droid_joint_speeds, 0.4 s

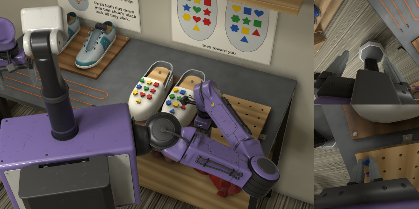R joints 126 126 46 136 26 118 -79, 285 -423 22, 0 0 -100, 82 -57 0, 17. L joints 151 38 44 112 -22 -91 76, 439 175 246, 0 0 -100, 0 -100 0, 94. Torso joints 701. Base. Camera -782 -146 1263, 71 -8 -70, -15 -99 -4

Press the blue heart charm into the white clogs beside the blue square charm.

[0.24, -0.44, 0.29, -0.10, 0.23, 0.49, -0.05, 1.00, 0.00, -0.01, 0.00, -0.01, 0.00, 0.00, 0.00, 0.00, -0.001, 0.000, 0.000, 0.000]
